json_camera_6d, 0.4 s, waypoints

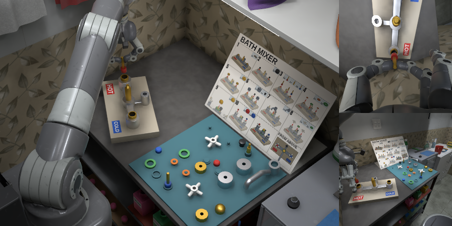R -171 -186 1869, -1 72 70, -98 14 -16, 5, tips 0 -17 158, 30 96 176, 0 11 160, -30 95 176. Base. Camera 1343, 0 -71 -71
{"arm": {"position": [-0.171, -0.186, 1.869], "rotation": [0.215, 0.681, -0.700, -0.977, 0.142, -0.162], "gripper": 0.005, "thumb": [0.000, -0.017, 0.158], "index": [0.030, 0.096, 0.176], "middle": [0.000, 0.011, 0.160], "ring": [-0.030, 0.095, 0.176]}, "base": [0.000, 0.000, 0.000]}

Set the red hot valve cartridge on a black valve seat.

{"arm": {"position": [-0.170, -0.180, 1.879], "rotation": [0.227, 0.684, -0.693, -0.974, 0.156, -0.164], "gripper": 0.000, "thumb": [0.000, -0.013, 0.155], "index": [0.030, 0.096, 0.176], "middle": [0.000, 0.004, 0.156], "ring": [-0.030, 0.095, 0.176]}, "base": [0.000, 0.000, -0.001]}
